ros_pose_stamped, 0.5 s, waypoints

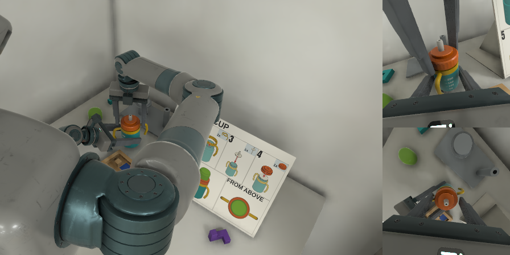R 684 4 109, 1 -1 -100, 20 -98 2, 84. L 690 0 42, 69 -58 -43, -64 -77 0, 70. Base. Camera -168 -324 986, 72 9 -69, 23 -97 12
right_pose: {position: {x: 0.6840, y: 0.0043, z: 0.1093}, orientation: {x: 0.995, y: 0.099, z: 0.005, w: 0.007}}
right_gripper: {position: 0.0836}
left_pose: {position: {x: 0.6903, y: 0.0001, z: 0.0418}, orientation: {x: 0.794, y: -0.287, z: 0.503, w: 0.182}}
left_gripper: {position: 0.0699}
base: {forward: 0.0000, left: 0.0000, turn_left: 0.000}

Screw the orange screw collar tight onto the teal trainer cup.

right_pose: {position: {x: 0.6843, y: 0.0040, z: 0.1093}, orientation: {x: 0.995, y: 0.103, z: 0.004, w: 0.007}}
right_gripper: {position: 0.0589}
left_pose: {position: {x: 0.6903, y: 0.0000, z: 0.0417}, orientation: {x: 0.794, y: -0.287, z: 0.504, w: 0.183}}
left_gripper: {position: 0.0600}
base: {forward: 0.0000, left: -0.0001, turn_left: 0.000}
